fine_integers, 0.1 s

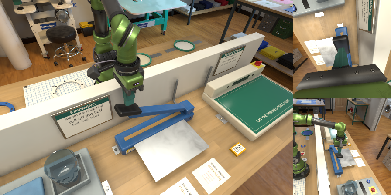R 212 -285 1125, 0 0 -100, -70 71 0, 0. Camera 337 -633 1515, -14 69 -71, 97 23 4
21163,-28507,112540,-11873,29067,18,0

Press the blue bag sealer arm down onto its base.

21162,-28505,112240,-12091,28964,-6,1
